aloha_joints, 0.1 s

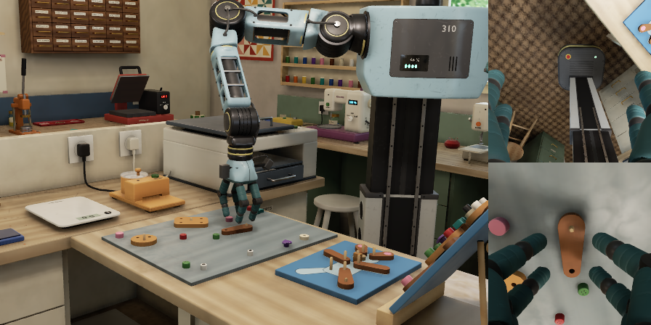R joints 26 101 -74 115 -103 43 166, 267 -465 53, 0 0 -100, 82 58 0, 40, tips 19 -28 131, 19 28 131, -19 27 131, -19 -28 131. L joints 110 39 -83 109 -69 103 -16, 396 112 414, 0 0 -100, 0 -100 0, 112, tips 19 66 131, 19 -66 131, -19 -66 131, -19 66 131. Torso joints 868. Base. Camera 1587 -415 455, -98 -3 -21, -3 100 2
[1.916, 0.686, -1.449, 1.911, -1.197, 1.793, -0.286, 1.00, 0.019, 0.066, 0.131, 0.019, -0.066, 0.131, -0.019, -0.066, 0.131, -0.019, 0.066, 0.131, 0.446, 1.758, -1.287, 1.999, -1.798, 0.747, 2.902, 0.35, 0.019, -0.028, 0.131, 0.019, 0.028, 0.131, -0.019, 0.027, 0.131, -0.019, -0.028, 0.131, 0.868, 0.000, 0.000, 0.000]

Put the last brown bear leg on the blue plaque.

[1.916, 0.685, -1.449, 1.909, -1.197, 1.793, -0.286, 1.00, 0.019, 0.066, 0.131, 0.019, -0.066, 0.131, -0.019, -0.066, 0.131, -0.019, 0.066, 0.131, 0.437, 1.723, -1.293, 1.968, -1.817, 0.739, 2.908, 0.36, 0.019, -0.028, 0.131, 0.019, 0.028, 0.131, -0.019, 0.027, 0.131, -0.019, -0.028, 0.131, 0.868, 0.000, 0.000, 0.000]
